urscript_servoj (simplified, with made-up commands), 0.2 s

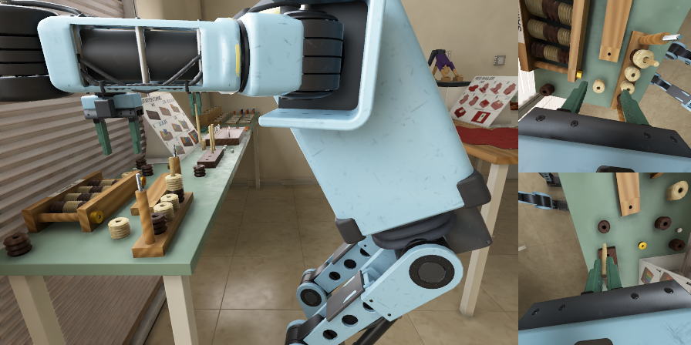R joints 128 44 -91 100 99 -96 -52, 514 -230 1001, -1 -1 -100, 95 31 -1, 9. L joints 120 36 -86 103 -87 95 -7, 499 150 965, 0 -1 -100, -96 -28 0, 60. Torso joints 398. Base. Camera -5 670 1109, 30 -90 -32, -95 -30 -5
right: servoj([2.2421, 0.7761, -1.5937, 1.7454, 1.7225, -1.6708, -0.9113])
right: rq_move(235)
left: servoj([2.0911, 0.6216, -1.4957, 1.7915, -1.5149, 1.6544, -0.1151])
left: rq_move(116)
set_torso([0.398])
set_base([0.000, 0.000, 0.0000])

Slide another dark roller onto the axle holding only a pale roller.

right: servoj([2.2831, 0.6564, -1.5731, 1.7551, 1.7829, -1.6864, -0.7760])
right: rq_move(255)
left: servoj([2.0609, 0.6779, -1.5119, 1.6579, -1.5524, 1.6313, -0.3339])
set_torso([0.399])
set_base([0.000, 0.000, -0.0002])
